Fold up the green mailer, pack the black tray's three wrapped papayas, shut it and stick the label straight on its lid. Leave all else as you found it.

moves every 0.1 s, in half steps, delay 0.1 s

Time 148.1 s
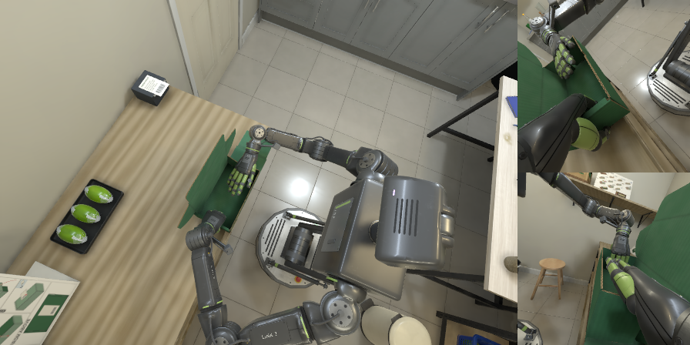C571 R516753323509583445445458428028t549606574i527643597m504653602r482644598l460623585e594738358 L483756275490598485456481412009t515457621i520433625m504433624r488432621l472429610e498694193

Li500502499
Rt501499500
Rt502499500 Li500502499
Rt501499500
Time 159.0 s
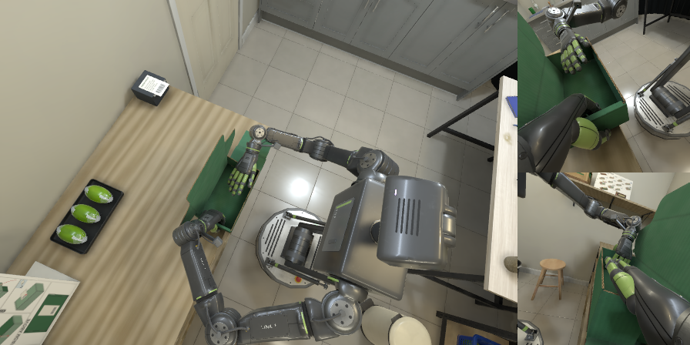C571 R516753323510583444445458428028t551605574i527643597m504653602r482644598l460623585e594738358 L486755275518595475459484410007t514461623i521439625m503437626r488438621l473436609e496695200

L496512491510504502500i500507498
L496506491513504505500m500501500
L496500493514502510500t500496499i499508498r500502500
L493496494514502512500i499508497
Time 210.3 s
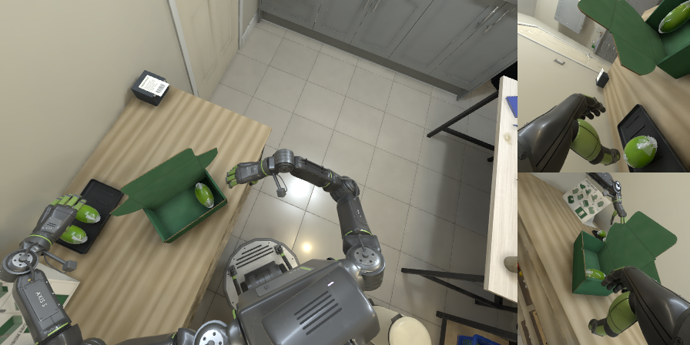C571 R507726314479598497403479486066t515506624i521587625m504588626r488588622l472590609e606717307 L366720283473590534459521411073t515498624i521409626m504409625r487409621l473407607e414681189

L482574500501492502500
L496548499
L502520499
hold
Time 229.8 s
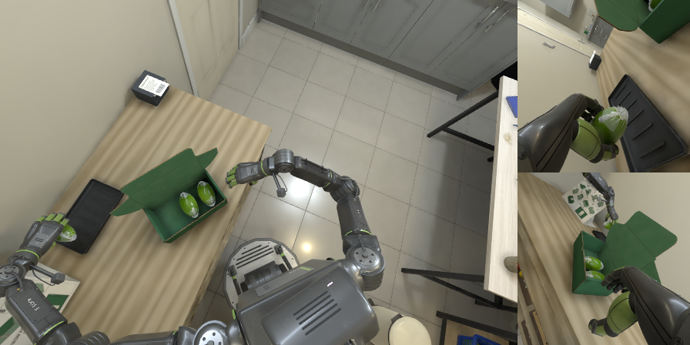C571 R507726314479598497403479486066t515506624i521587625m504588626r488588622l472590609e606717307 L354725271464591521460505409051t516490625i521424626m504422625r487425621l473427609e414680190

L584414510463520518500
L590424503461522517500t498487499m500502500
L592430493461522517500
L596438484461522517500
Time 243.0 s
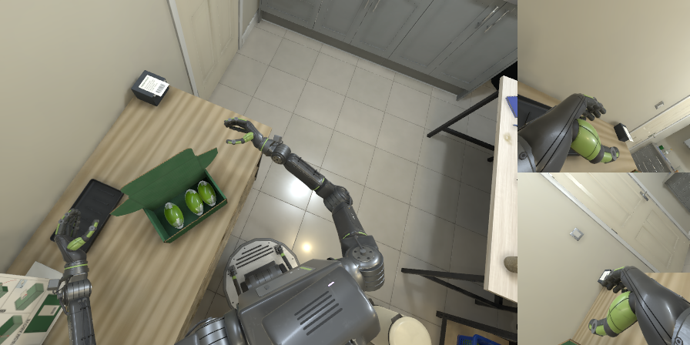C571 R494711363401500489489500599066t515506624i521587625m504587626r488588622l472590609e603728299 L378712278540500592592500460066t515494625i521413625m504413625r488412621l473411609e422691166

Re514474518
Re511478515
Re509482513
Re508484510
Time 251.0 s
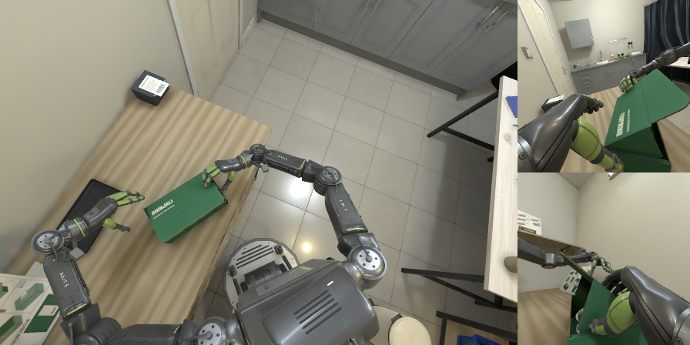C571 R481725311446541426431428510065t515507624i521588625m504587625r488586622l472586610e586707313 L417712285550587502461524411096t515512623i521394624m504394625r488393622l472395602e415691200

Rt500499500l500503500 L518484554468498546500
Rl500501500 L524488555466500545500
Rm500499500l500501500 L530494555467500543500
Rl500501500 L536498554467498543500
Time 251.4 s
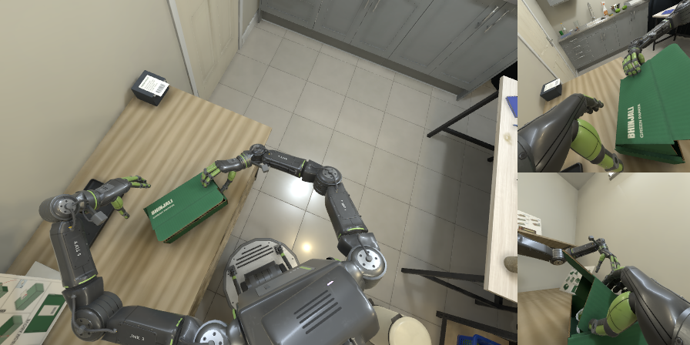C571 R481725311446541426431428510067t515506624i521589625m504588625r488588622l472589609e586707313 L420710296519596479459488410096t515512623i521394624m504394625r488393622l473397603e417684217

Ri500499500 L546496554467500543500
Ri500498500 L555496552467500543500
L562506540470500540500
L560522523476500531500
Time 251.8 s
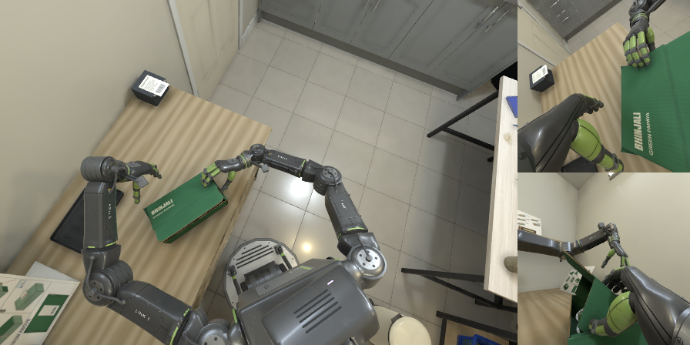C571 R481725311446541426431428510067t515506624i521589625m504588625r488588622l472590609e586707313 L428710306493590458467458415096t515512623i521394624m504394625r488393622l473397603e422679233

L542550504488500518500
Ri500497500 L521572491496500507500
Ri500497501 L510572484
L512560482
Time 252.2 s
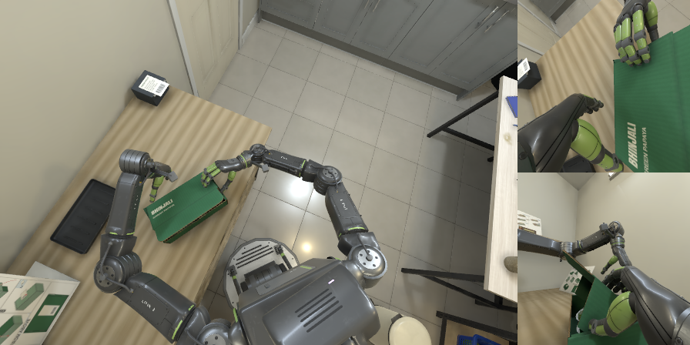C571 R481725311446541426431428510067t515506624i521588625m504588625r488588622l472590609e586707313 L435722306482585450473447420096t515512623i521394624m504394625r488393622l473397603e426681239

L515546481e499544485
R506498499i500497500 L515532481e508562492
R518492509 L511516488e509546496
R534484521
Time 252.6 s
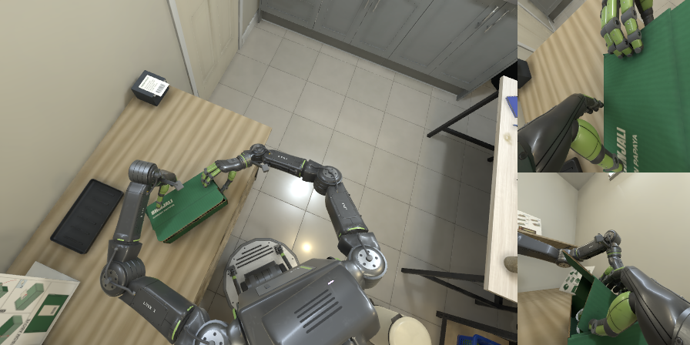C571 R482725312446541426431428510066t515506624i521588626m504587625r488588622l472590609e587707313 L437731302483585450473447420096t515512623i521394624m504394625r488393622l473397603e426693236

R550472533i500497500 L502496499
R559464535502500499500
R565442512517502496500
R564420483534506496500i500501500
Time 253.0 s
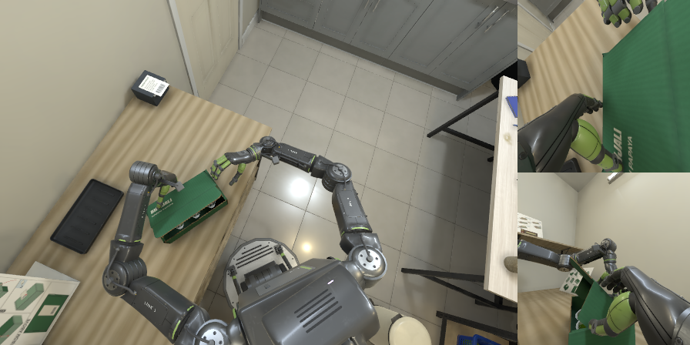C571 R492719318446543428431428509065t515506624i521585626m504587625r488588622l472590609e594703315 L437731303482585450473447420096t514512623i521394624m504394625r488393622l473397603e426693236

R548404472545510494500i500502500 Lt501500500
R528400476549510493500
R512406466549510491500
R502418449551510492500
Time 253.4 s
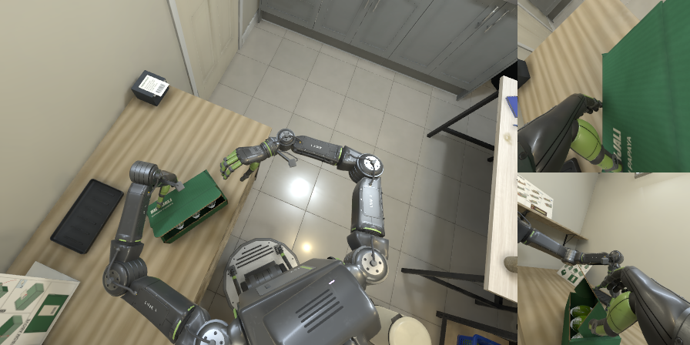C571 R501700314445567450427432490066t515506624i521587626m504587625r488588622l472590609e612686317 L437731302482585450473447420096t514512623i521394624m504394625r488393622l473397603e426693236

R496444425552508490500 Lt502500500
R492472404550508489500 L503498497t502500500
R491516401543508492500
R492548414532504495500 Lt503500500
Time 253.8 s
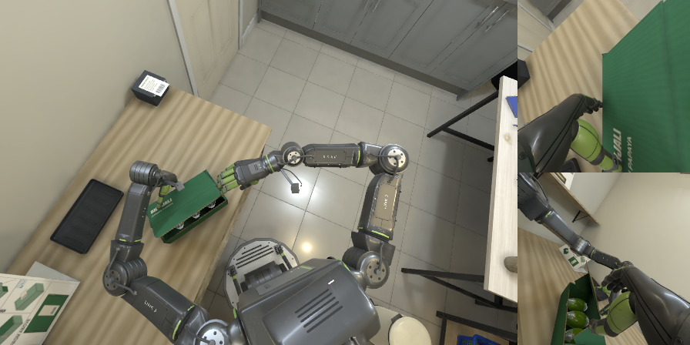C571 R499692298448584482421445472066t515506624i521587626m504587625r488588622l472590609e617663315 L437731302482585450473447420096t514512623i521394624m504394625r488393622l473397603e426693236

R496540448517502498500 Lt503499500
R500514482
Lt503497501
Lt503496501
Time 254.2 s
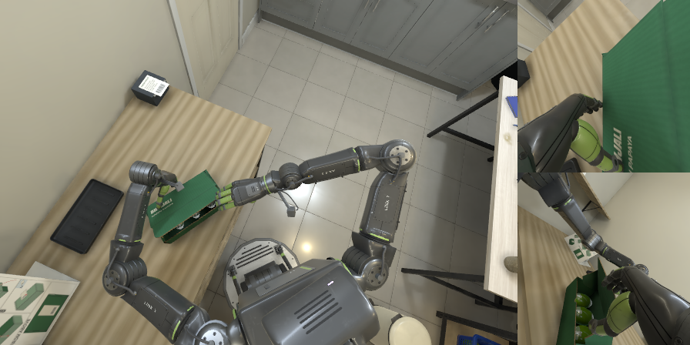C571 R498699290450586493419450468066t515506624i521587626m504587625r488588622l472590609e613649313 L437731302482585450472447420096t515512622i521394624m504394625r488393622l473397603e426693236

hold
hold
hold
Rt503502501i500503499m500501500 Lt504497501
Rt526514500i501514498m500509501r500503500
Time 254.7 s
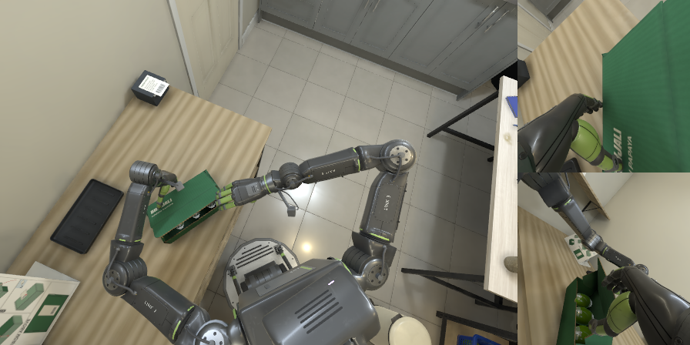C571 R498699290450586492420450468066t515506624i521587626m504587625r488588622l472590609e613650313 L437731302482585450472447420096t515511623i521394624m504394625r488393622l473397603e426693236

Rt550540489i503533489m500531499r499515499l498506498
Rt551563471i504543481m500551487r497537491l494515493
Rt524573456i504536479m500552477r496545482l490527482
Rt490562458m500529483l490525480
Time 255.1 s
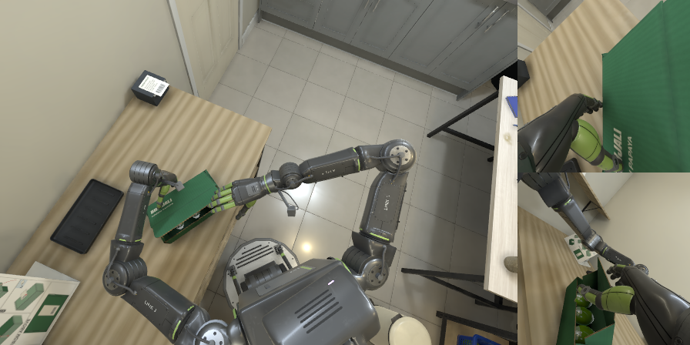C571 R498699290450586492420450468059t572555607i524627612m504630620r486616618l469599605e613650313 L437731302482585450472447420096t515511623i521394624m504394625r488393622l473397603e426693236

Rt481537474i502508492m500511491r498514490l494516486
Rt488515489i501506493m500506494r498509491l497508492 Lt504497500
Rt495504499r499507493
Rt497501500l499503496
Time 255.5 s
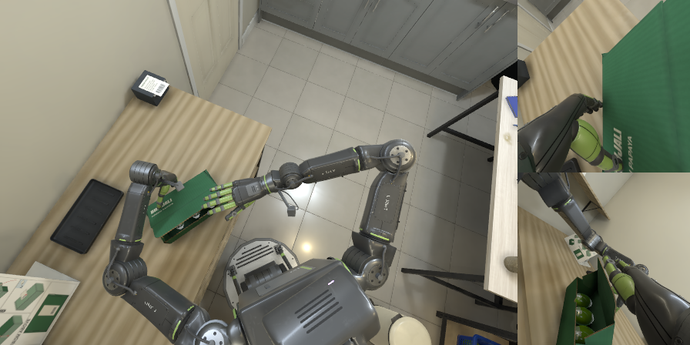C571 R498699290450586492420450468028t558604573i527642599m504652604r483642601l461619590e613650313 L437731302482585450472447420096t515510623i521394624m504394625r488393622l473397603e426693236

Rt498500502r500502498l500500499 Lt505498501
Rt497501501 Lt504499501
Rt494502501l499504495
Rt498501500
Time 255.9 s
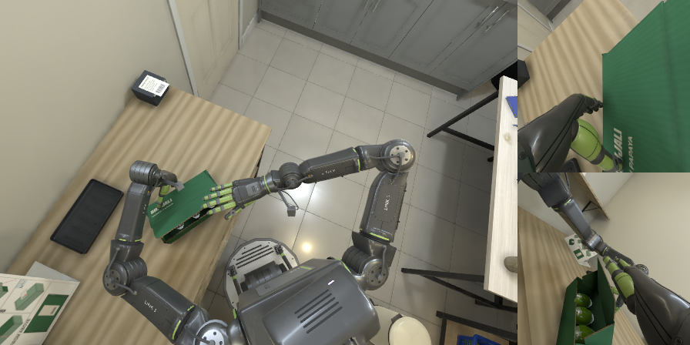C571 R498699290450586492420450468029t555604575i527643597m504654602r482645598l461618591e613650313 L437731303482585450472447420096t515510623i521394624m504394625r488393622l473397603e426693236

Rl499504495 Lt504498500
Rt499500500
Rt499500500
Rt502499500
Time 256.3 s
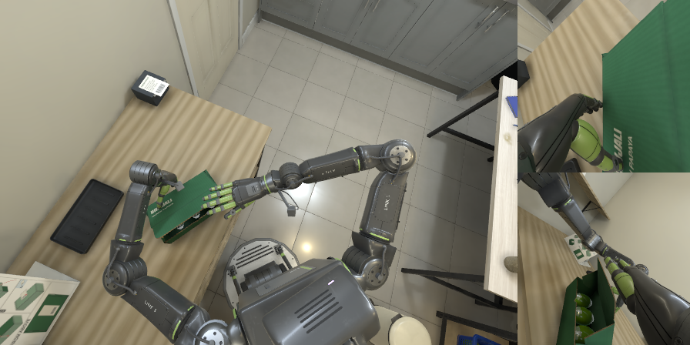C571 R498699290450586492420450468029t553605575i527643597m504654602r482645598l461620588e613649313 L437731302482585450472447420096t515510622i521394624m504394625r488393622l473397603e426693236

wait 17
Li501500500
hold
hold
hold
hold
hold
hold
Lt503498500
hold
hold
hold
Li500499500
hold
hold
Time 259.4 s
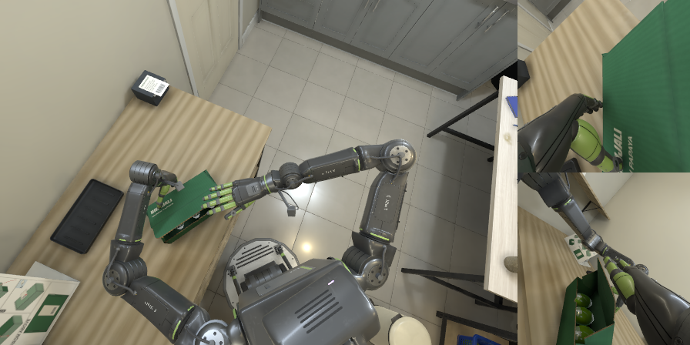C571 R498699290450586492420450468030t555604574i527643597m504654602r482645598l461620588e613650313 L437731302482585450472447420096t515510622i521394624m504394625r488393622l473397603e426693236

hold
hold
R469514491514500510500
R438530483524500518500
R429538481528498521500
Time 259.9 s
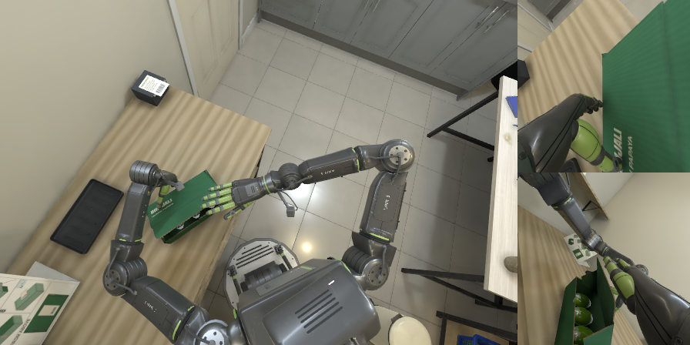C571 R496700289447585496421449466030t555604574i527643597m504654602r482645598l461620588e610648314 L437731302482585450472447420096t515509622i521394624m504394625r488393622l473397603e426693236

R436536484530500522500e405484500 Li500501501
R449536490530502522500e414492498
R460534494528502521500e426506499
R471536499528502521500e444522503 Li500499500
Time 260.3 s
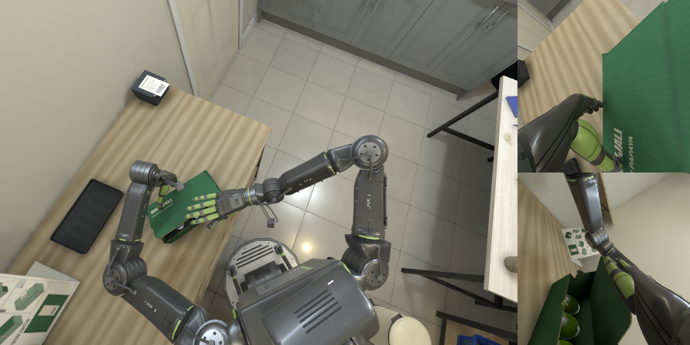C571 R481708287435575513429446455030t555604574i527643597m504654602r482645598l461620588e590645314 L437731303482585450472447420096t516509622i521395624m504394625r488393622l473397603e426693236

R481536504528502521500e461540509
R487538509528500521500e483564519
R493536511526500521500e495578519
R495540513522500518500m501498503e502582517
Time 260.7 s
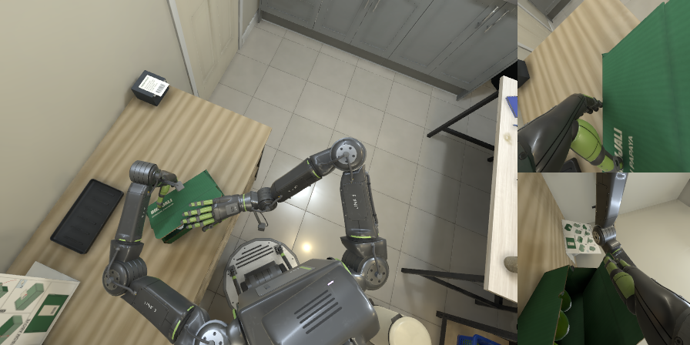C571 R475716289423557529438446443031t555604574i527643597m503657598r482645598l461620588e581657317 L437731302482585450472447420096t517509622i521394624m504394625r488393622l473397603e426693236

R492542517521500513500m501496505e505582514 Li501500500
R489544520520502511500m501494507e506582510 Lt500501501
R487546521518502511500m502493509 Lt498503501
R487548520518502511500m502494508e498572500 Lt497503501i506505503
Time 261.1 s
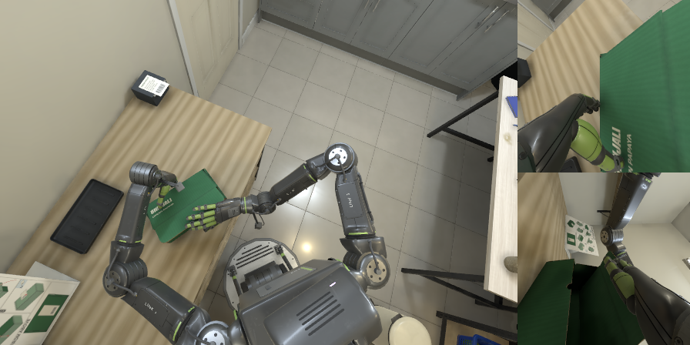C571 R474723291417541537445449434032t555604574i527643597m503658595r482645597l461620588e583673319 L437731302482585450474447419096t518509623i516390622m504394625r488393622l473397603e426693236

R487548520518502511500e503574497 Lt498502500i508506503
R488548518515502508500m502492510e497560495 Lt499501500i508507503
R490546514511502505500m502492510e487542493 Li508506503
R494552509508502502500m501491511
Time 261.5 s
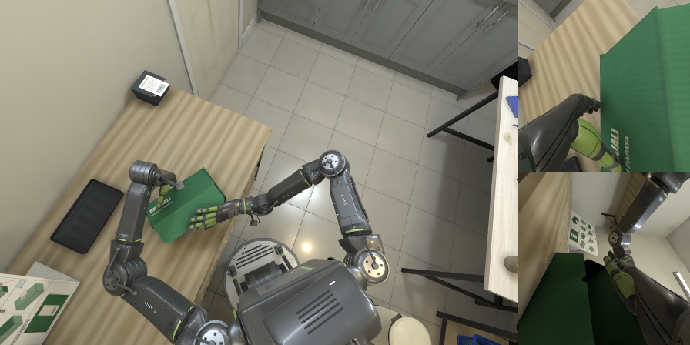C571 R472730294414529541450452428032t555604574i527643597m505658596r482645597l461620588e583685319 L437731303482585450475447419096t514514622i518392623m504394625r488393622l473397603e426693236

R494546507m501490510 Lt501498501i507506502
R498542508492502490500m501491509 Li506507503
R498530510482502481500m501492508e502508499
R493522511478502480500m501493507e504508499
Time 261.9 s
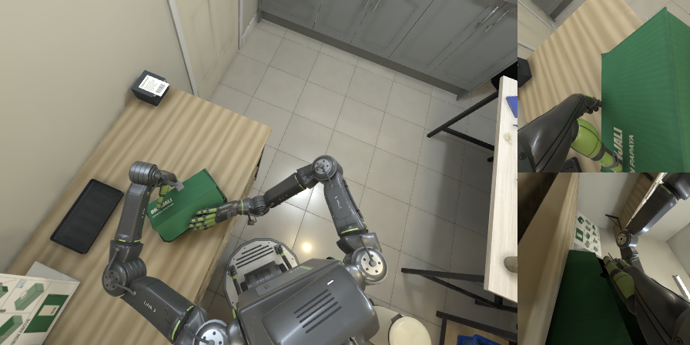C571 R470740295413528541450453427029t555604574i527643597m504652603r482645597l461620588e581692317 L437731303483585450474448419096t515512623i521393624m504394625r488393622l473397603e426693236

R487516509478502482500m501493507e496504499
R490510508m501496504l500501498 Li504507503
Rl500500499
R499502504497502495500l500500499 Li504508503
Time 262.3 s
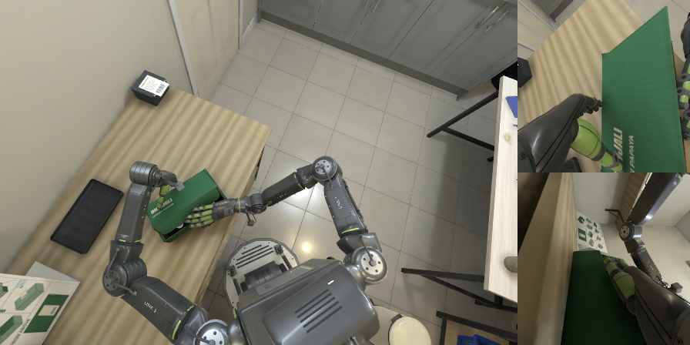C571 R469744296417541537445449434026t555604574i527643597m505647609r482645597l460624585e581693317 L437731303483585451474448419096t515512623i522393624m504394625r488393622l473397603e426693236

Rm500501500 Lt500501500
Rm500501499l500497503
Rm499503497l500499500 Li503506502
Rm499505495l500496502 L503500495
R501506504497500495500m499505495l500496502 L500508498
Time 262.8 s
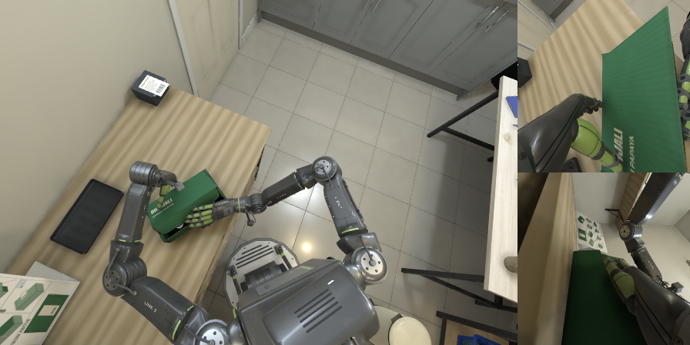C571 R469744296417541537445449434027t555604574i527643597m505649606r482645597l460624584e581693317 L437731303483585451474448419096t515513623i522394624m504394625r488393622l473397603e426693236

R501512502l500498500 L500516502
R503516503l500499499 L497520503
R504516501l500498501 L497520503498500500500
R505518497497500495500 L500520502498500500500i501503501
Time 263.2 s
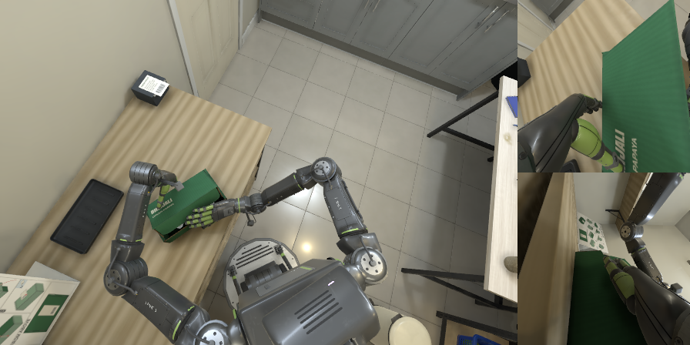C571 R469746295417542536445449434029t555604574i527643597m504653602r482646596l460625580e580694316 L436734304483585451473448419096t515514622i523397625m504394625r488393622l473397603e426694236

R505520495495500495500l500497504 L500518500t500497501i500501500
R508520492491500494500r500498502l500497505 L502516499i500499500
R510518486488500491500 L502516499t501494502i499498499
R515514481486500488500r500499501l500497505 L500514498i499496499
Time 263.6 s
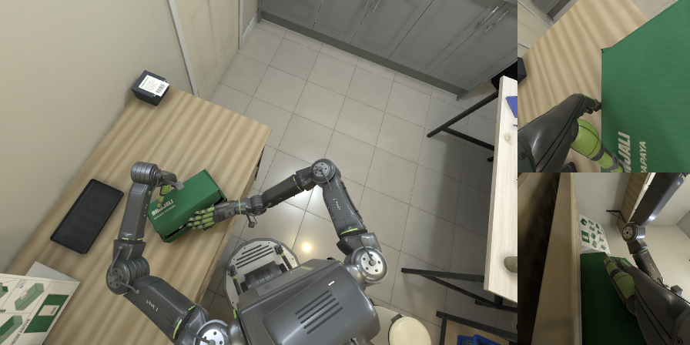C571 R470751293417545534445448435029t555604574i527643597m504653602r482645598l459625580e581697316 L436737304483585450473447419096t514517621i523400626m504394625r488393622l473397603e427695237

R518506476483498486500l500497505 L500514498t501491503i499495498
R526496467478498480500r500501499l500497505e510474509 L502514499t502490504i499494498
R532480460471500476500l501497504e514462512 L502514499t503488504
R538454464461498466500l501499502e519430517 Lt503486505
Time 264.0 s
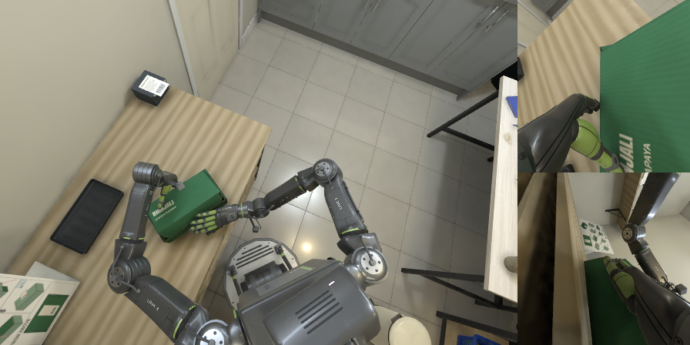C571 R474752288421555527441446440029t555604574i527643597m504653602r482645598l460623585e582695316 L436739304483584449473446420096t515519620i522398625m504394625r488393622l473397603e427696237

R537428474457496459500l500501499e516392518 L501508496t501483505
R532418487463496458500e506372510 L501506496t501482505e499506496
R522424503474496461500 Lt501481505
R492432543488496464500 Lt501482505
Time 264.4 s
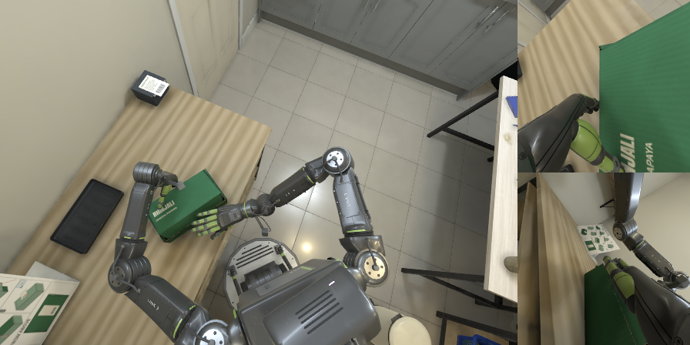C571 R482740281439579507428449454029t555604574i527643597m504653602r482645597l460622586e585675320 L436740304483584449473446420096t515517621i521395624m504394625r488393622l473397603e427696237

R467442576499496469500 Lt501482505
R473464559500496482500 Lt502481505
R490486522 Lt502480505
Lt502480505
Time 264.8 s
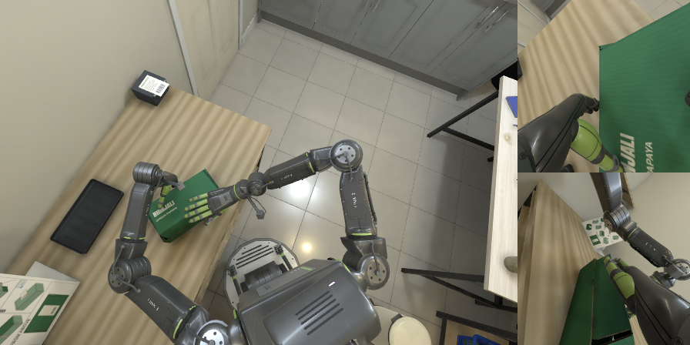C571 R479729292458591501419463454030t555604574i527643597m504653602r482645597l460623585e584661318 L436739304483584449473446420096t515516622i521395624m504394625r488393622l473397603e428696237

Lt502481505
Lt502481505
Lt502481505
hold
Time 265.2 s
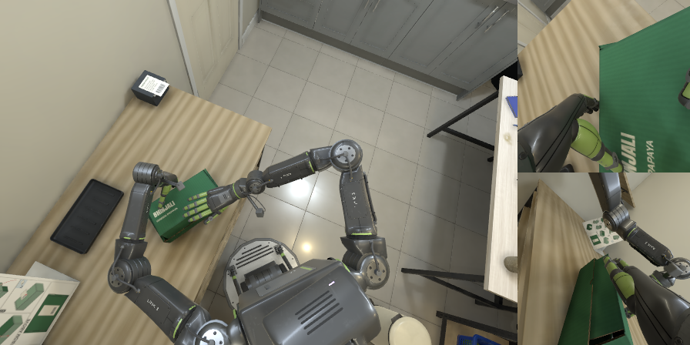C571 R479729292458591501419463454030t555604574i527643597m504653602r482645597l460623585e584661318 L436739304483584449473446420096t514513623i521395624m504394625r488393622l473397603e427696237

R500502500
Lt503482504
Lt503483504
hold
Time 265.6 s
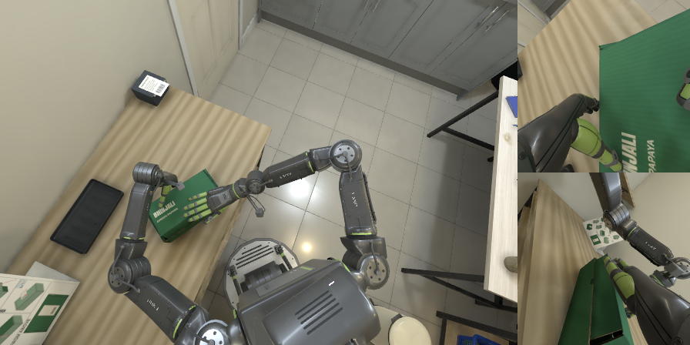C571 R478730292458591501419463454030t555604574i527643597m504653602r482645597l460623585e583662318 L436740304483584449473446420096t515511623i521395624m504394625r488393622l473397603e427696237

hold
R497518505496502493500 Lt503486503
R491538510491504487500
R495548505488504489500 Lt503487503
